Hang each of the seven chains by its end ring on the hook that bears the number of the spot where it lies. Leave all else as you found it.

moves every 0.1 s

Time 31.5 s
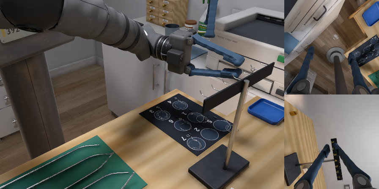C533 R556565375580500441500400500013e458524357 L561576470500600500480500402124e521533540

hold
hold
hold
hold
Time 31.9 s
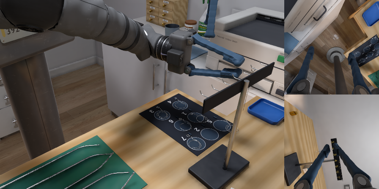C533 R556565375580500441500400500013e458524357 L561576470500600500480500402124e521533540

hold
hold
hold
hold
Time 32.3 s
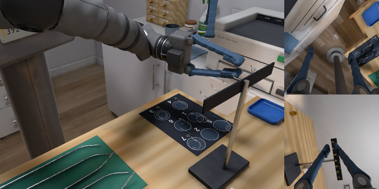C533 R556565375580500441500400500013e458524357 L561576470500600500480500402124e521533540

R500500500501500500493
R500501501504500500500
R499501502507500499500
R498503504512500499500
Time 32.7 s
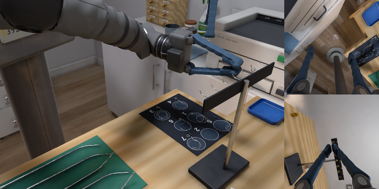C533 R555565376580503441499400495002e458524356 L561576470500600500480500402124e521533540

R498504505515500498500
R498505507517500498500
R499507509518500499500e498502496
R500508511518501499500e499502498
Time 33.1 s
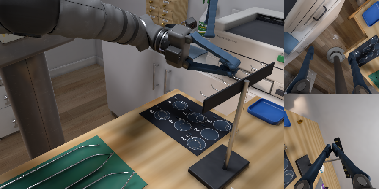C533 R555567378580514442498403474002e457526354 L561576470500600500480500402124e521533540

R501510513518501500500
R502512514518501500500
R503514515518502500500
R504516516518502500500
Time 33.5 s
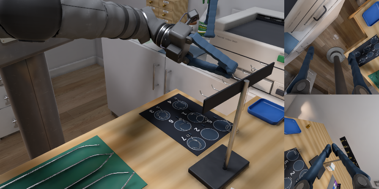C533 R555572383579526445497412453002e458528354 L561576470500600500480500402124e521533540

R506518517519503500500
R506520516519503501500
R507521516518504501500
R508522516518505501500e505512511
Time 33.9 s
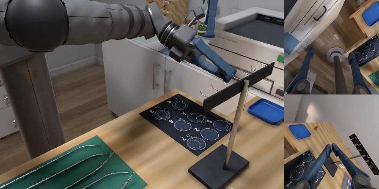C533 R558579389576539449495424435002e459533357 L561576470500600500480500402124e521533540

R508523515518506501500
R508523513518506501500
R507524512518506501500
R507525511518507501500
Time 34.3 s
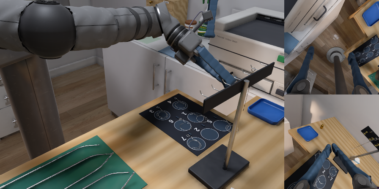C533 R560587394571552453491440420002e460538361 L561576470500600500480500402124e521533540

R507525510518508501500
R507525509518509501500
R507526507518510500500
R506526506518510500500
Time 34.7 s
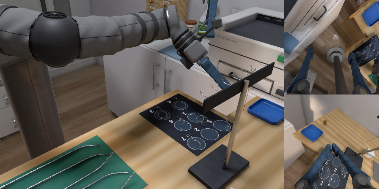C533 R563596397565562457481459411002e461544366 L561576470500600500480500402124e521533540

R505527506518511500500e501513509
R505527504519511500500
R505527503518512500500
R504526502518512499500
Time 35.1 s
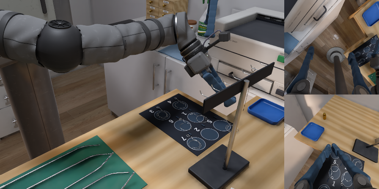C533 R565606398559572464468479407002e461549369 L561576470500600500480500402124e521533540

R504525501518512499500
R503523500518513498500
R502520499518513498500
R501515500516511498500
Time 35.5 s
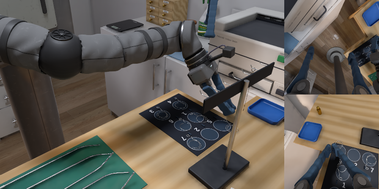C533 R566614399555578471454500411002e461555371 L561576470500600500480500402124e521533540

R501510499512509498500
R501506500507505499500
hold
R500500500
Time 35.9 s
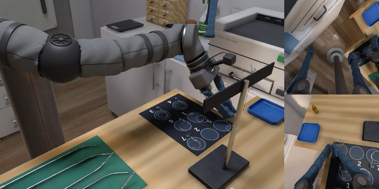C533 R566616399554580474448508415002e460557371 L561576470500600500480500402124e521533540

hold
hold
R500503500502500499500
R501507500503500498500
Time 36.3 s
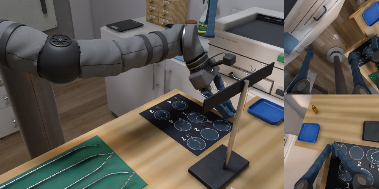C533 R566616398555580475448509415002e460557370 L561576470500600500480500402124e521533540

R501509500503500498500
R500507500
R499504499
R498502497
